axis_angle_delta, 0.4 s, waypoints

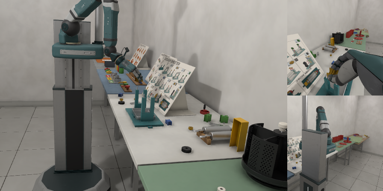R 291 409 1068, -17 64 -75, 97 25 0, 18, tips 15 28 124, 20 61 125, 4 62 125. Base. Camera 1838 142 1389, -95 18 -26, 17 98 6

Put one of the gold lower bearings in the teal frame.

position: 14.7 2.8 -1.3; rotation: -0.25 0.05 -0.97 10.1; gripper: 0.3; thumb: 0.2 1.7 -0.5; index: 0.0 -1.0 -0.3; middle: 0.0 -0.7 -0.3
base: 0.0 0.0 0.0
